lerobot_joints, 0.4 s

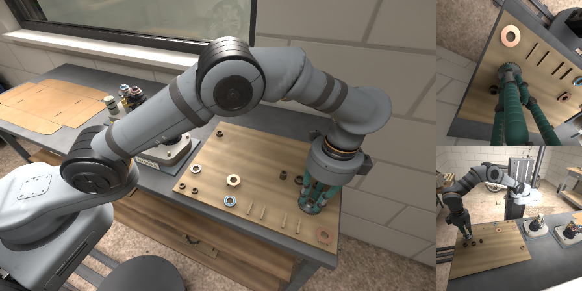R joints 46 15 52 66 -21 74 25, 399 -521 35, 0 1 -100, -96 28 0, 28. Torso joints 721. Base. Camera 26 -444 557, 63 33 -70, 43 -90 -4
{"j1.pos": 46.0, "j2.pos": 14.6, "j3.pos": 52.0, "j4.pos": 65.8, "j5.pos": -20.6, "j6.pos": 73.8, "j7.pos": 24.8, "grip.pos": 22, "t1.pos": 721.4, "forward.pos": 0.0, "left.pos": 0.0, "turn_left.pos": 0.0}

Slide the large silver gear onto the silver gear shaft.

{"j1.pos": 43.1, "j2.pos": 16.1, "j3.pos": 43.5, "j4.pos": 73.9, "j5.pos": -20.8, "j6.pos": 74.2, "j7.pos": 26.1, "grip.pos": 15, "t1.pos": 721.4, "forward.pos": 0.0, "left.pos": 0.1, "turn_left.pos": 0.0}
